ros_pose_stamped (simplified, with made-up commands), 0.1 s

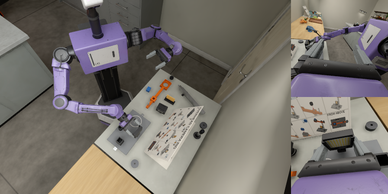R 618 31 91, 74 42 -53, 49 -87 0, 79. L 297 279 355, 20 -98 -7, -98 -20 8, 94. Base. Camera 905 -89 1166, -42 23 -88, 40 91 5
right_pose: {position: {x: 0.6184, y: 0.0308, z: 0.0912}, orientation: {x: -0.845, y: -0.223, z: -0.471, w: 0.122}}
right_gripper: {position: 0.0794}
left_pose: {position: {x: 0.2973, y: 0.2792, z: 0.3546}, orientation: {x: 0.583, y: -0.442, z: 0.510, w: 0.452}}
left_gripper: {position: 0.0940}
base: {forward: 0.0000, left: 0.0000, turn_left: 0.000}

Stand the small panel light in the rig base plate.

right_pose: {position: {x: 0.6184, y: 0.0310, z: 0.0850}, orientation: {x: -0.845, y: -0.223, z: -0.471, w: 0.121}}
right_gripper: {position: 0.0694}
left_pose: {position: {x: 0.2971, y: 0.2791, z: 0.3547}, orientation: {x: 0.583, y: -0.442, z: 0.510, w: 0.452}}
